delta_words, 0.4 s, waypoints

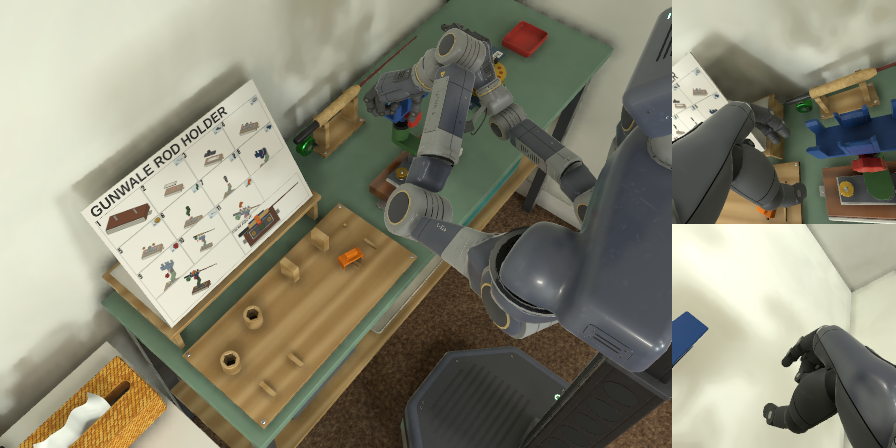R 244 994 1153, -65 -1 76, -2 -100 -3, 32, tips 15 14 124, 15 79 126, 7 43 74, -10 40 66, -22 39 59. L 121 1003 941, 1 100 0, 94 -1 -33, 58, tips 15 -10 124, 24 -83 126, 6 -83 125, -10 -40 66, -21 -39 59. Base. Camera 1252, 0 83 55, 100 0 0

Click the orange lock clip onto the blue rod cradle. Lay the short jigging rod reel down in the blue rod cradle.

R left 33 up 31 away 54 tipnear 13 tipright 2 open 1t499500500i500501500m500500500r500500500l500500500 L left 28 down 48 near 68 ccw 16 open 1t500500500i500499500m500500500r500500500l500500499 B500500500
